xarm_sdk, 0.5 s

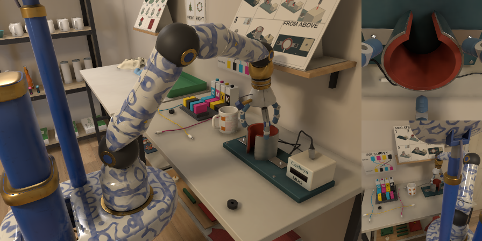R 542 -45 128, 12 1 -99, 48 87 7, 102, tips 0 -59 147, 52 30 147, -50 29 147. Base. Camera -66 -675 561, 39 82 -43, 89 -46 -6
arm.set_servo_cartesian([541.7, -45.2, 127.7, 176.0, 5.8, 150.7])
arm.set_gripper_position(609)
arm.move_thumb(0.0, -58.6, 146.6)
arm.move_index(51.8, 29.7, 146.9)
arm.move_middle(-50.5, 29.3, 146.5)
base.move(0.0, 0.0, 0.0)

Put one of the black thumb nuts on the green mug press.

arm.set_servo_cartesian([496.0, -70.7, 135.0, 175.6, 5.5, 150.6])
arm.set_gripper_position(405)
arm.move_thumb(0.0, -46.2, 146.6)
arm.move_index(33.3, 19.4, 146.9)
arm.move_middle(-31.2, 18.1, 146.5)
